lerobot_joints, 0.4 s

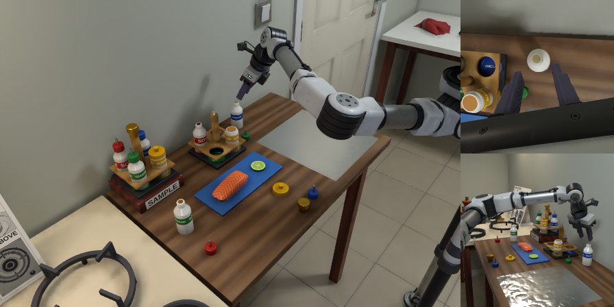R joints -59 100 80 94 -80 -81 132, 858 114 145, 46 9 -88, 18 -98 -1, 39. Torso joints 587. Base. Camera 207 989 735, 50 -61 -62, -79 -61 -5
{"j1.pos": -58.5, "j2.pos": 100.2, "j3.pos": 79.8, "j4.pos": 94.5, "j5.pos": -79.9, "j6.pos": -80.7, "j7.pos": 132.0, "grip.pos": 36, "t1.pos": 587.2, "forward.pos": 0.0, "left.pos": 0.0, "turn_left.pos": 0.0}

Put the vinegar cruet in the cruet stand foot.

{"j1.pos": -56.5, "j2.pos": 97.4, "j3.pos": 82.3, "j4.pos": 91.4, "j5.pos": -76.9, "j6.pos": -78.4, "j7.pos": 133.0, "grip.pos": 36, "t1.pos": 587.2, "forward.pos": -0.1, "left.pos": 0.3, "turn_left.pos": 0.0}
